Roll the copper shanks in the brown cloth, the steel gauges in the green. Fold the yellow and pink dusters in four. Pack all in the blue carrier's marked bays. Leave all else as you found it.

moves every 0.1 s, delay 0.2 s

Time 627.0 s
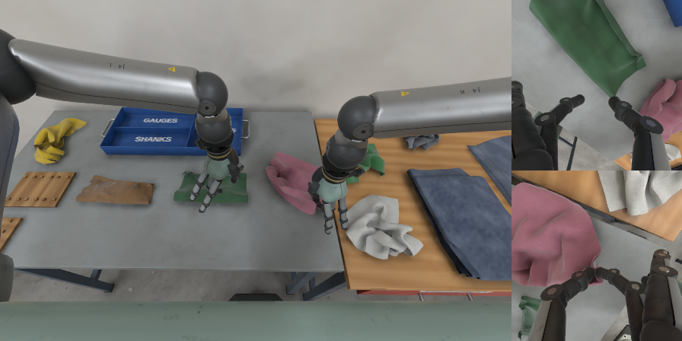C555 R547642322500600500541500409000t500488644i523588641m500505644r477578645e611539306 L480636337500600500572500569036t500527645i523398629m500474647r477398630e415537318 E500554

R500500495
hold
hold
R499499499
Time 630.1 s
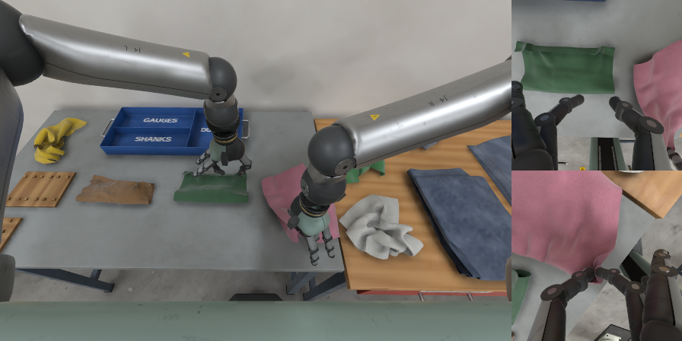C555 R531640302500600500554500416000t500488644i523588641m500505644r477578645e596539315 L483634346500600500600500490038t500529645i523398629m500473647r477398630e423530319 E500554

R493498492 L501498503500510500500
R495498493500499500500 L501498502500509500500
R496498495 L501498501501506500500
R498499497500499500500 L500499500501503500500
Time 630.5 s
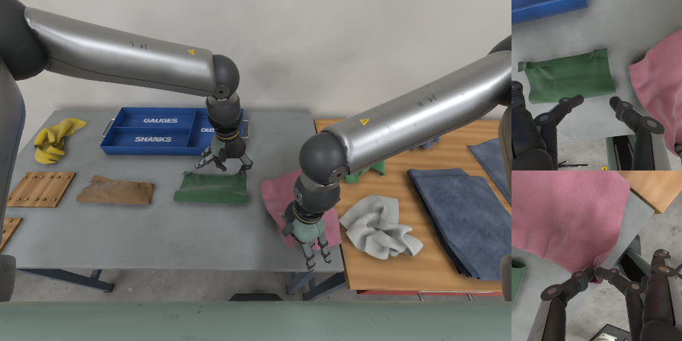C555 R528639299500600500557500418000t500488644i523588641m500505644r477578645e590537317 L484633348499600500596501472039t500529645i523398629m500472647r477398630e425528319 E500554

R499499498
L500499499
L500499499500500500500
hold
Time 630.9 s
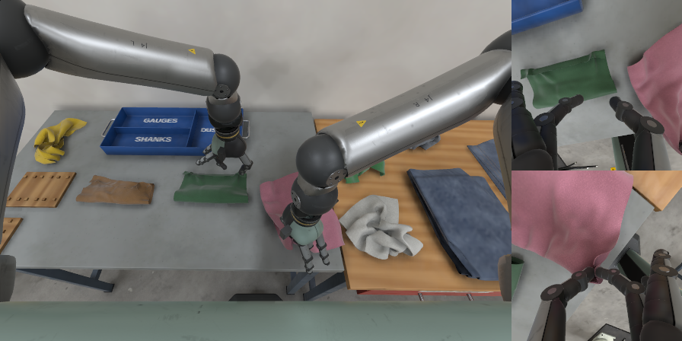C555 R527639297500600500557500418000t500488644i523588641m500505644r477578645e589537317 L484633349499600501594501466039t500529645i523398629m500472647r477398630e425527319 E500554

hold
hold
hold
R501500499
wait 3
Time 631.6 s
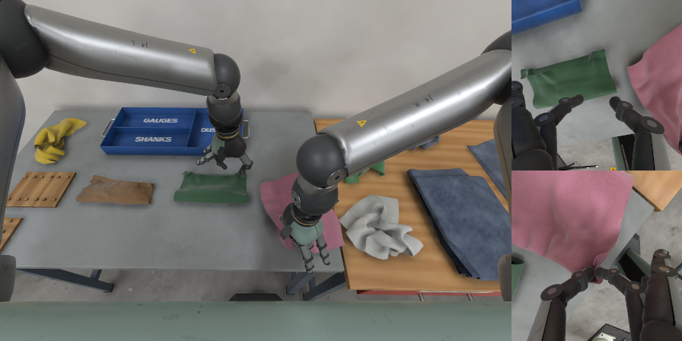C555 R527639297500600500557500418000t500488644i523588641m500505644r477578645e589537317 L484633349499600500594501466039t500529645i523398629m500472647r477398630e426527319 E500554

R499499498
hold
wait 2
B499501500
B495509500
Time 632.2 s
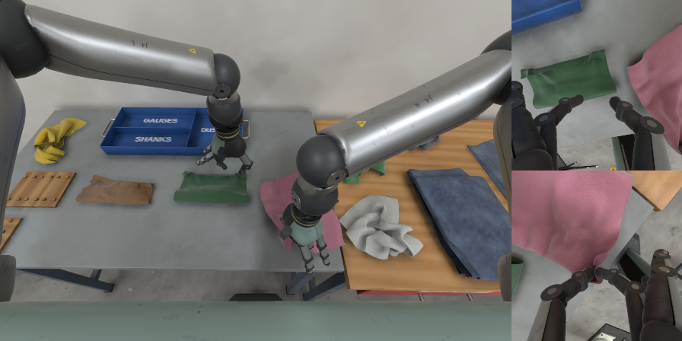C555 R527639297500600500558500418000t500488644i523588641m500505644r477578645e589537317 L484633349499600500594501466039t500529645i523398629m500472647r477398630e426527319 E500554

B488521500
B481534500
B476543500
B474547500
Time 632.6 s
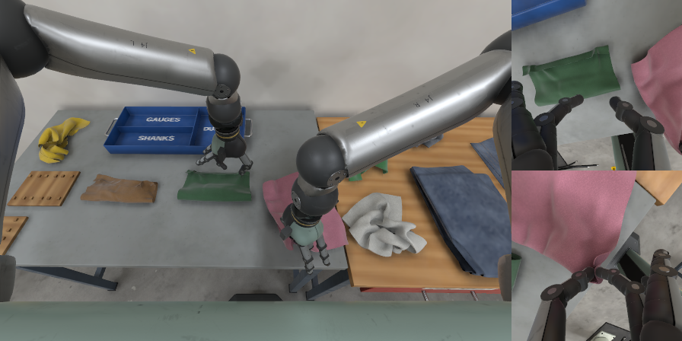C555 R526639296499600500557500418000t500488644i523588641m500505644r477578645e588537317 L483633348499600500594501466039t500529645i523398629m500472647r477398630e425527318 E500554

B474546500
B478540500
B484528500
B492514500
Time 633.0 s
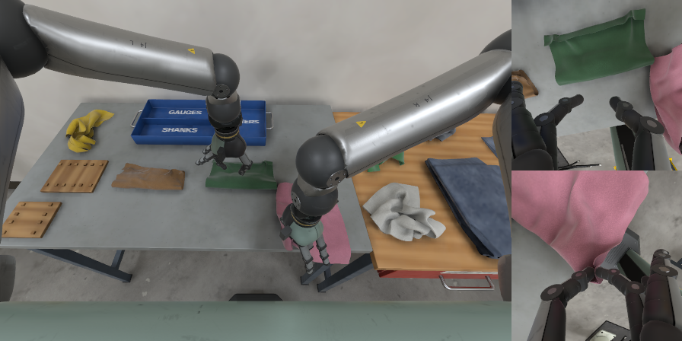C555 R528639297501600500558500418000t500488644i523588641m500505644r477578645e592537320 L485632349500600501594500466039t500529645i523398629m500472647r477398630e429527321 E500554

hold
hold
R502500500
hold
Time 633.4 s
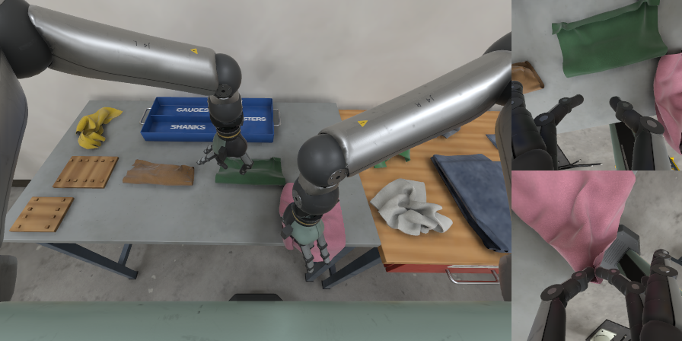C555 R528639298500600500557500418000t500488644i523588641m500505644r477578645e590537318 L485633349499600500594501466039t500529645i523398629m500472647r477398630e427528319 E500554

hold
hold
hold
hold
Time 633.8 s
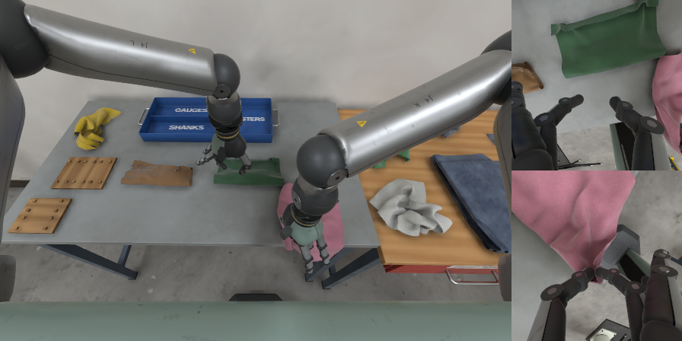C555 R527639297500600500558500418000t500488644i523588641m500505644r477578645e589537317 L484633349499600500594501466039t500529645i523398629m500472647r477398630e426527319 E500554

hold
hold
hold
hold
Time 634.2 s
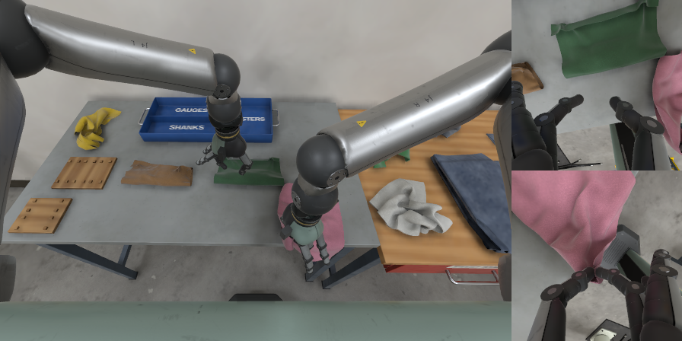C555 R527639297500600500558500418000t500488644i523588641m500505644r477578645e589537317 L484633349499600500594501466039t500529645i523398629m500472647r477398630e425527318 E500554

hold
R500498500 L499499499500499500500t500501500
R501495502500499500500 L498499498500497499500
R502492504500497500500 L497498497499495498500
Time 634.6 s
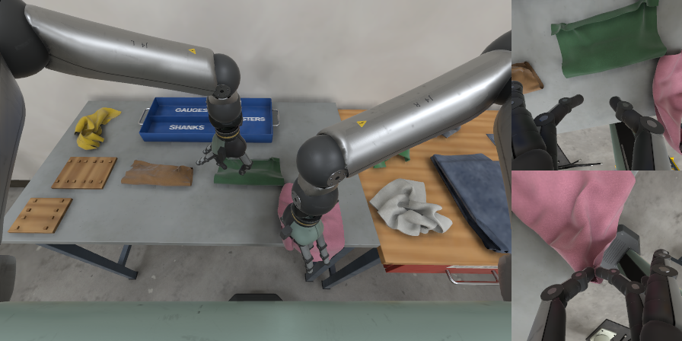C555 R527639297500600500558500418000t500488644i523588641m500505644r477578645e589537317 L484633349499600500594501466039t500529645i523398629m500472647r477398630e426527319 E500554

R502489505500496500500 L496497496499493498500m500499500
R502486507500496500500 L494497495499491498500
R503483508500495500500 L493497494499489497500
R504481510500495500500e508478491 L493497494498487497500
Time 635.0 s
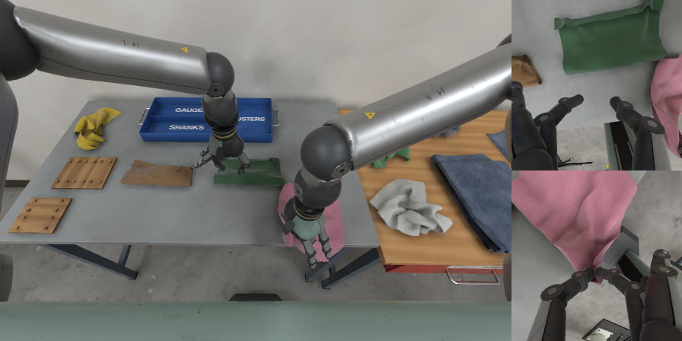C555 R528635300500600500561500421000t500488644i523588641m500505644r477578645e591534316 L483632348502600499597498475040t500530645i523398629m500472647r477398630e423528318 E500554

R505479511500494500500e506472489 L492497493498485496500t500501500
R504477512500493500500e508474488 L491496493498484496500
R504476513500493500500 L491496493498484496500
R505475513500492500500 L492496492497483496500
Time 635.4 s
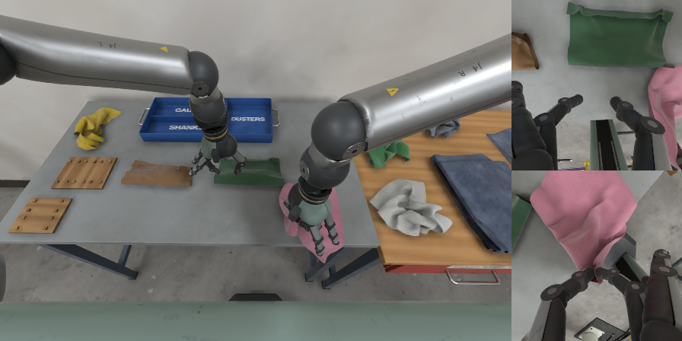C555 R530627305500600500568500427000t500488644i523588641m500505644r477578645e594525312 L479631345508600498600492495041t500530645i523398629m500471647r477398630e415529316 E500554

R505474513500492500500 L492496492497483495500m500499500
R505474513500492500500 L492496493498482495500
R505475513500492500500 L492496493498482496500
R505475512500492499500e503480488 L493496493498483496500
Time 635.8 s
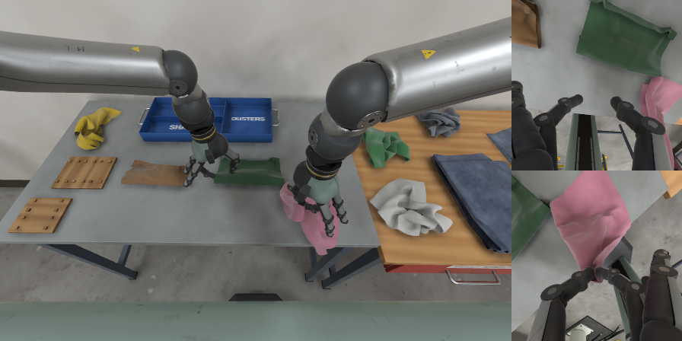C555 R532615311500600500576500435000t500488644i523588641m500505644r477578645e599517307 L476629343515599497597486522041t500530645i523398629m500471647r477398630e405532313 E500554

R504475511500493499500e499475487 L495497493498484495500t500501500
R503476510500493500500e500480488 L496497493497484495500
R503478508500493500500e502487491 L497497494497484496500
R503480507500493500500e501490492 L499498495496487495500
